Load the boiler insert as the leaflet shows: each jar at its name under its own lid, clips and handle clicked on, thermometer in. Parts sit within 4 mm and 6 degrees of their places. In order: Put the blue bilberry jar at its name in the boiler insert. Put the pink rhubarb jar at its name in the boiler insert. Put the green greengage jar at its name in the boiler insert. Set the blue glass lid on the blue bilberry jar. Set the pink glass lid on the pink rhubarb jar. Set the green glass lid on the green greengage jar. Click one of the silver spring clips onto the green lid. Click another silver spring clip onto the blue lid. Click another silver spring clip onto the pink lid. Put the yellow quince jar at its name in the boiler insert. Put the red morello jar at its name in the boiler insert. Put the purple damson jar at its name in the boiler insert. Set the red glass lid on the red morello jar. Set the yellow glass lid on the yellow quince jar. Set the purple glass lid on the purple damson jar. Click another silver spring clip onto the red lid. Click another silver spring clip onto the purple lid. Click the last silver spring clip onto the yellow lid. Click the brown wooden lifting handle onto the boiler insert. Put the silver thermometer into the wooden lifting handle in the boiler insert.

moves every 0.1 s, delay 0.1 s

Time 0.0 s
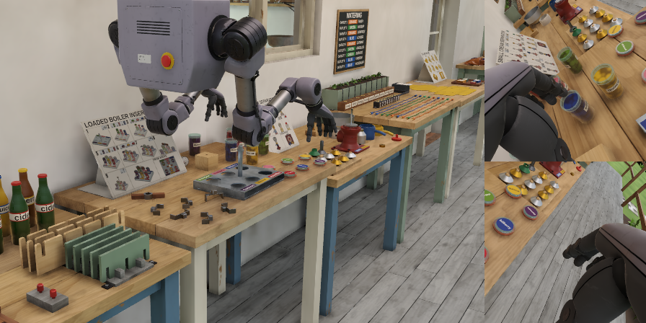C516 R571626778500600500556500583096t515488623i526605624m505606625r484606622l460602603e507603701 L474620833500600500444500417096t515512623i526395624m505394625r484394622l460398603e431608747

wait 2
Lr501511501l500502501
Lr504542494l505524507
Lr505563467l511553495
Lr503550447l512560467
Lr501522458l507538454
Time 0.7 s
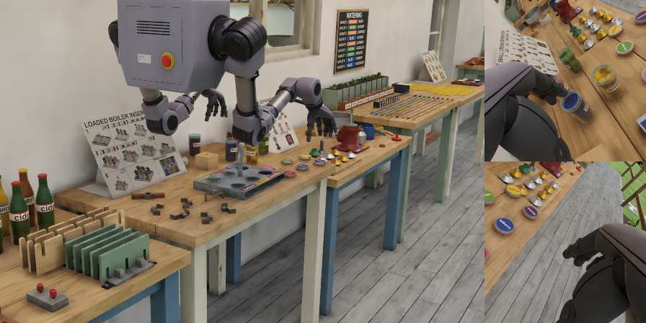C516 R571626778500600500556500583096t515488623i526605624m505606625r484606622l460602603e507603701 L474620833500600500444500417096t515512623i526395624m505394625r488438613l466426609e431608747

Lr500504480l501510466
Lr500501493l499498485
Lr500499495l500499494
R504493489 L492507506t500497501i500503501m500504500r500499496
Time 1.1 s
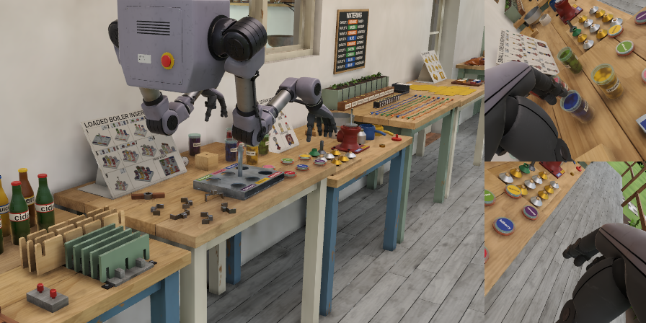C516 R571626778500600500556500583096t515488623i526605624m505606625r484606622l460602603e507603701 L474620833500600500445500417096t515512623i526395624m505394625r489461570l473462563e431608747

R512481472501500499500 L479517514t500493501i499507501m500507500
R516474460 L471524519t500490501i499510501m500510500l500500499
R517473457501500499500 L469525521t500489500i499510500m500511500
R517473458502500499500 L469525521t500497500i500503500m500501500
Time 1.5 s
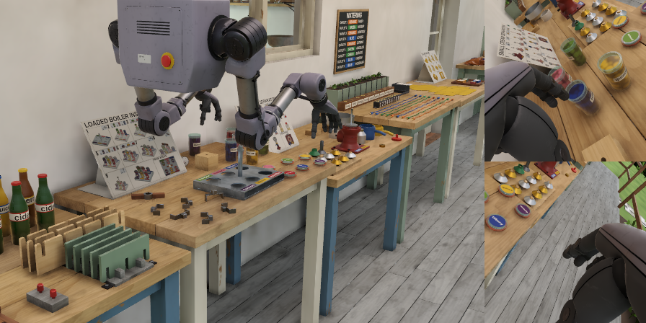C516 R575619767501600501556498583096t515488623i526605624m505606625r484606622l460602603e511606695 L466626838500600500444500417089t515505624i525402626m505401625r489460566l473463560e422608751

R517473459 L470524521t500481501i499508501m500509500r500500499l500500499
R518473458501500500500 L474522518t500497500i500501500m500502500r500499500l500500499
R518473458501500499500 L479517515t500498500i500502500m500505500r500500501l500500501
R515476462 L487511509t500500499i500498500m500502500r500500501l500500501
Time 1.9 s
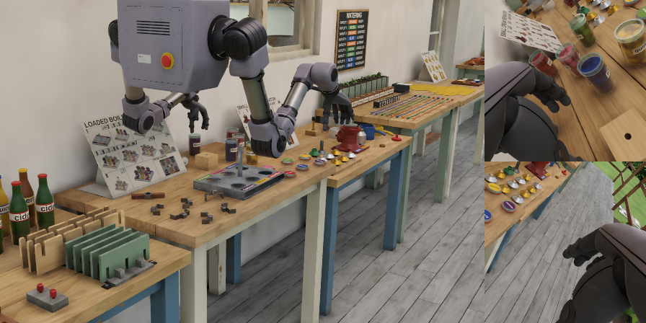C516 R583607749503600504556495583096t515488623i526605624m505606625r484606622l460602603e525609681 L454637847500600500444500417066t515491625i524410626m505410625r489460566l473462559e408607756

R511481472501500500500 L495504503t501477498i499509500m500512499r500500498l500500499
R508488484 Lt500502500i500499499m500500499r500500499l500500499
R504495492 Lt500505500i500498499m500498500
Lt500514500i500497499m500494500r500500501l500500501
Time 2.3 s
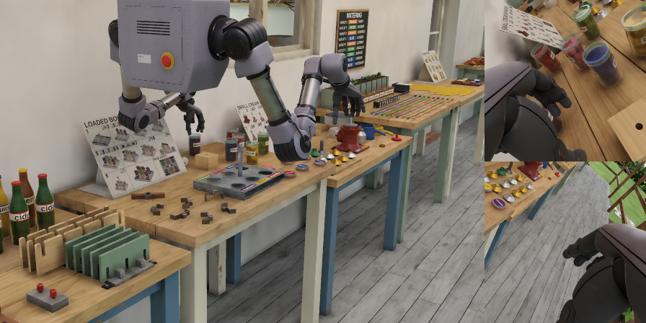C516 R588598736504600505555493583096t515488623i526605624m505606625r484606622l460602603e541606663 L450640849500600500444500417058t515486625i524412626m505414625r489460565l473462559e405606757

hold
L500500500t500503500m500499500
B501499501
B503496503
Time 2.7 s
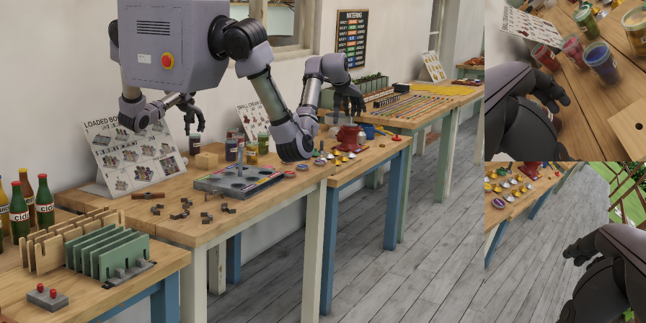C516 R588598736503600505555494583096t515488623i526605624m505606625r484606622l460602603e541606663 L450639849500600500444500417070t515496624i524411625m505411625r489460566l473462560e405606757

B505491506
B508487510
B512482514
B514479517
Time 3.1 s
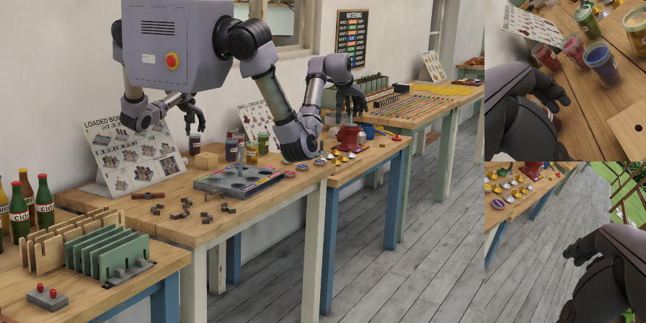C516 R591599738503600505554494584096t515488623i526605624m505606625r484606622l460602603e546606664 L451640849500600500446500416070t515496625i524411625m505411625r489460566l473462560e407606756

B517474520
B519470522
B522467525
B524464528
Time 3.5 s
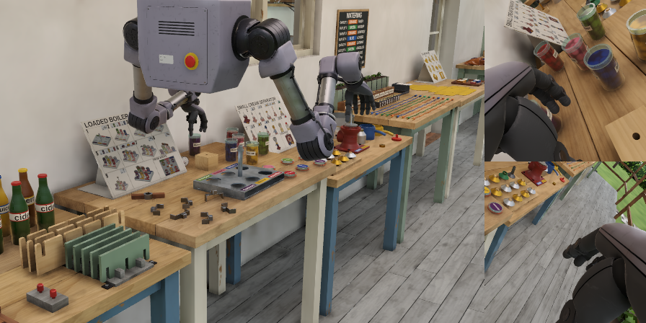C516 R602598748503600506548494587096t515488623i526605624m505606625r484606622l460602603e564606672 L455639849500600500452500412070t515496625i524411625m505411625r489460566l473462560e419606752

B527460531
B529457533
B531454536
B533452538
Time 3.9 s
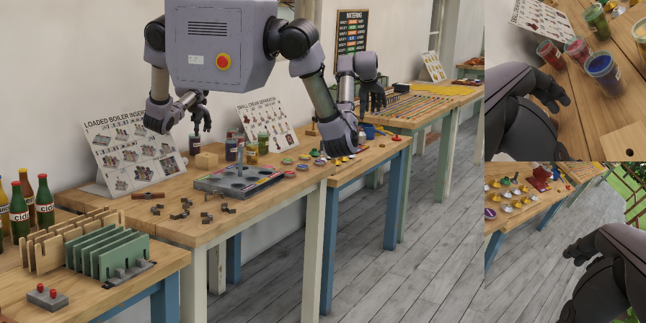C516 R616599763502600506539494592096t515488623i526605624m505606625r484606622l460602603e587606684 L460639849500600500461500408070t515496625i524411625m505411625r489460566l473462560e434606749

B535450539
B537447541
B537446542
B539444544
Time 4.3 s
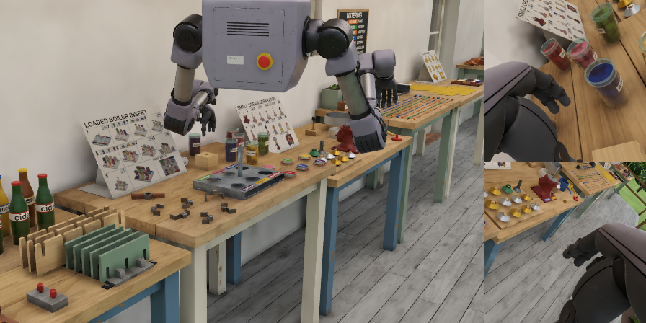C516 R630598781502600506529494595096t515488623i526605624m505606625r484606622l460602603e606606697 L465639850500600500471500404070t515496625i524411625m505411625r489460566l473462560e448606748

R499500500 B541442546
B542440547
B541441546
B541441546
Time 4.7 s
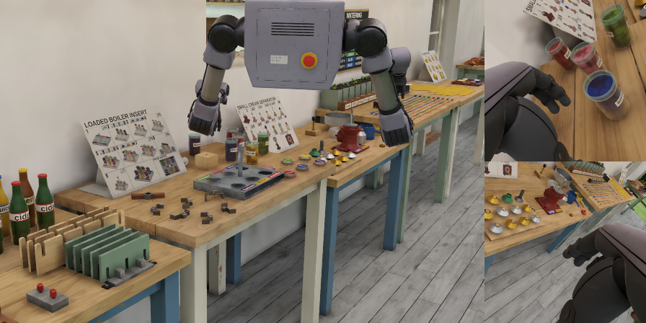C516 R645598807501600506516494599096t515488623i526605624m505606625r484606622l460602603e633606721 L473639852500600500484500401070t515496625i524411625m505411625r489460566l473462560e470606748

B541441547
B541440548
B542439548
B542440546
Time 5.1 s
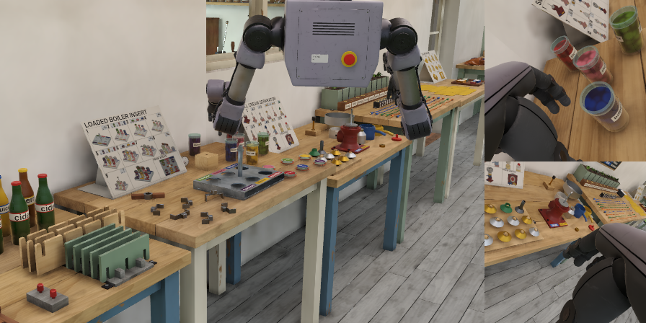C516 R658598838500600506499494600096t515488623i526605624m505606625r484606622l460602603e663606755 L480639854500600500501500400070t515496625i524411625m505411625r489460566l473462560e497606753

B541441545
B540442546
B539444544
B537447542
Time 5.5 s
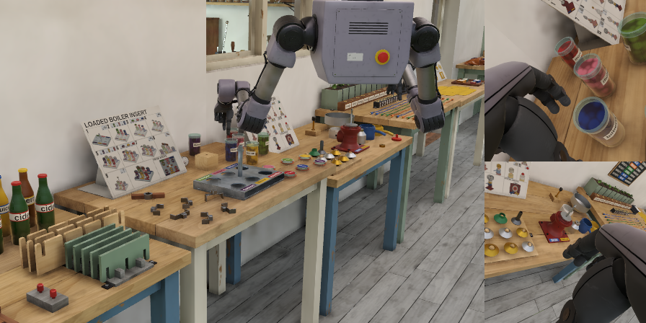C516 R665598867499600506485494599096t515488623i526605624m505606625r484606622l460602603e681606785 L487640859500600500515500401070t515496625i524411625m505411625r489460566l473462560e517606760

B536448541
B534450539
B532453536
B530455535
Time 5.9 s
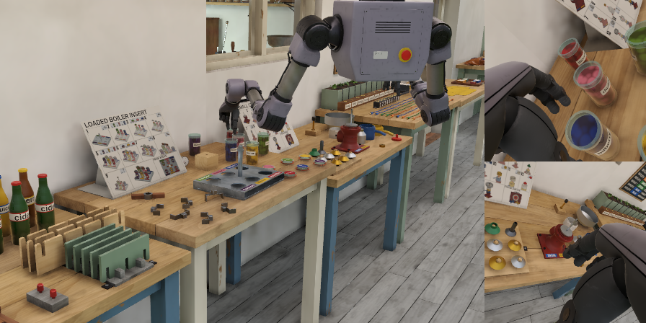C516 R668598890498600506475494597096t515488623i526605624m505606625r484606622l460602603e691606806 L491639862500600500525500403070t515496625i524411625m505411625r489460566l473462560e530606767

B527459532
B526462530
B524465527
B521468524
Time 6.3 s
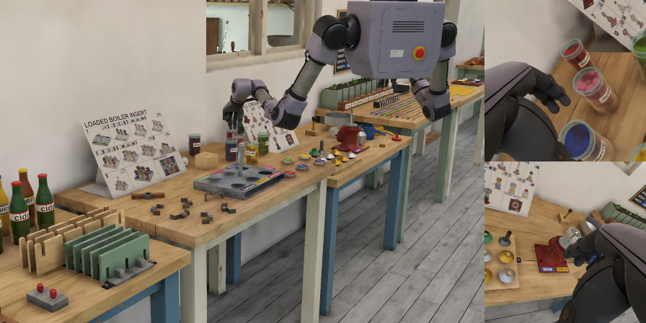C516 R667598914498600506464494593096t515488623i526605624m505606625r484606622l460602603e700606835 L495639866500600500536500407070t515496625i524411625m505411625r489460566l473462560e546606776

B518472521
B516476519
B513481515
B510484512
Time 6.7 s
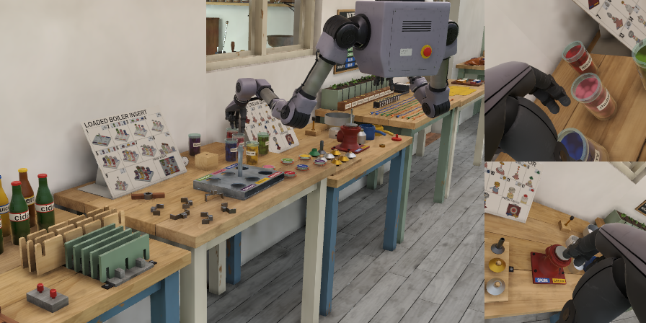C516 R666598927497600506459494591096t515488623i526605624m505606625r484606622l460602603e704606850 L497639869500600500542500409070t515496625i524411625m505411625r489460566l473462560e553606782

B507489508
B504494505
B502497503
hold
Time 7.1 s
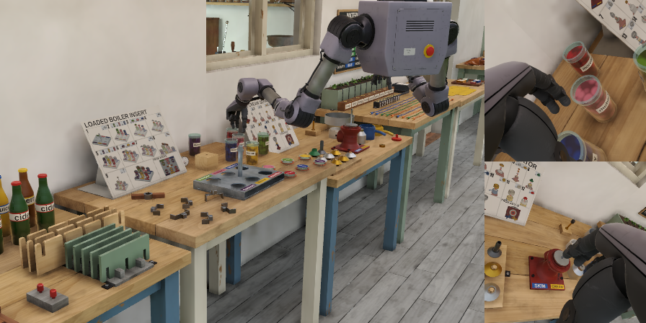C516 R666598932497600506457494590096t515488623i526605624m505606625r484606622l460602603e705606854 L498639870500600500544500410070t515496625i524411625m505411625r489460566l473462560e555606784

hold
hold
L484510495
L471518491
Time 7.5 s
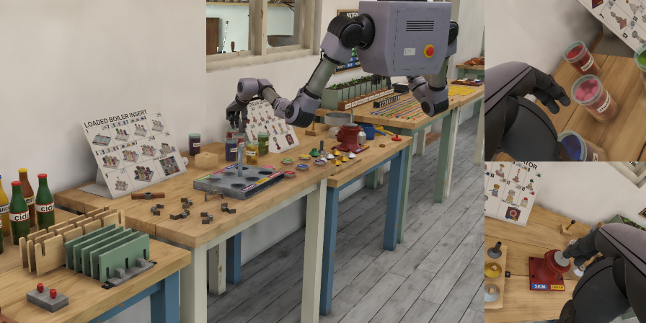C516 R665598932497600506456494590096t515488623i526605624m505606625r484606622l460602603e705606854 L498639870500600500544500410070t515496625i524411625m505411625r489460566l473462560e555606784

L478512493500499500500
L493504498
hold
hold
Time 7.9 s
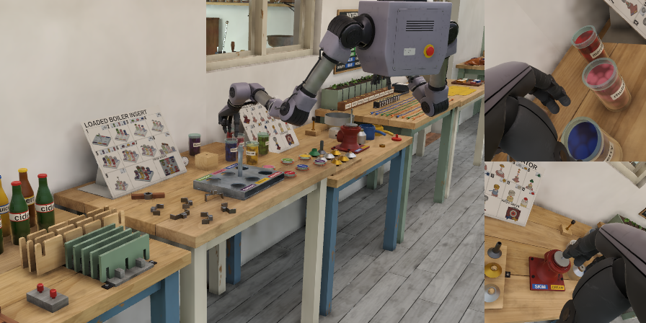C516 R665598932497600506456494590096t515488623i526605624m505606625r484606622l460602603e705606854 L490644867500600500544500410070t515496625i524411625m505411625r489460566l473462560e550604783

L499517500t500499500i500503501m500502501
L499533500t500496499i499506500m500505500
L500528500t500496500m500505500
L500513500t500495500i500504500m500505500
